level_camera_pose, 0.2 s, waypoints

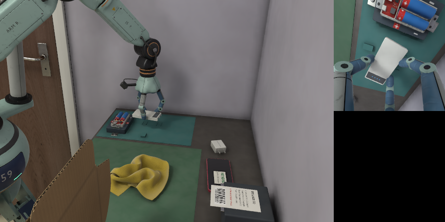R -61 484 1032, 1 100 0, 33 0 94, 51, tips 0 -42 147, 24 16 145, -25 16 145. Base. Camera 556, 1 42 91, 100 -2 0
R485621508501600500533500594051t500500500i500500500m500500500 B500500500

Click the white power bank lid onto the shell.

R477621509500600500569500573035t500517496i502490499m500488498 B500501500
